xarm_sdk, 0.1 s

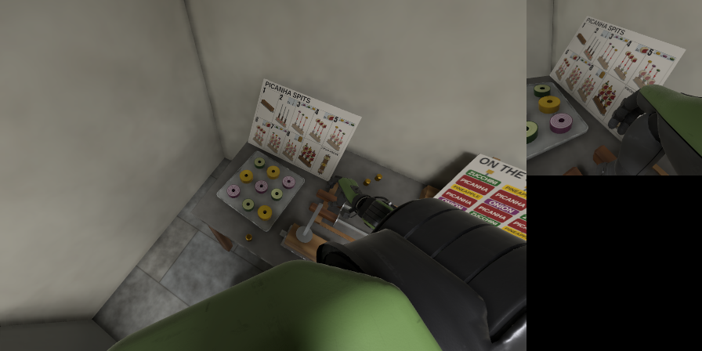R 338 -389 142, 30 22 -93, 88 -45 17, 48, tips 15 15 124, 24 78 125, 6 78 125, -10 40 66. Base. Camera 111 -27 895, 46 -20 -87, -40 -92 0
arm.set_servo_cartesian([338.4, -388.7, 142.5, 169.4, -19.1, 66.5])
arm.set_gripper_position(428)
arm.move_thumb(15.4, 14.7, 124.3)
arm.move_index(23.7, 77.9, 125.3)
arm.move_middle(5.9, 78.2, 125.1)
arm.move_ring(-10.1, 40.5, 65.7)
base.move(0.0, 0.0, 0.0)

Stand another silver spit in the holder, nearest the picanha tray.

arm.set_servo_cartesian([338.2, -400.9, 132.7, 171.1, -20.8, 61.3])
arm.set_gripper_position(431)
arm.move_thumb(15.5, 14.2, 124.3)
arm.move_index(23.3, 77.8, 125.3)
arm.move_ring(-10.1, 40.5, 65.8)
